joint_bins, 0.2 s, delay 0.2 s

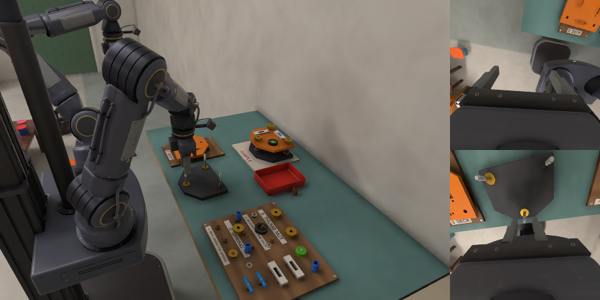R joints -25 23 14 118 -26 55 59, 324 -42 82, 0 0 -100, -5 -100 0, 31. L joints -3 -28 -12 104 -26 99 -7, 203 382 276, 0 0 -100, 10 -100 0, 110. Torso joints 430. Base. Camera 107 -821 663, 35 77 -54, 91 -40 2

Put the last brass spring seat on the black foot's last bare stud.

148 111 119 137 128 126 99 79 128 128 128 128 128 128 128 255 128 128 128 128
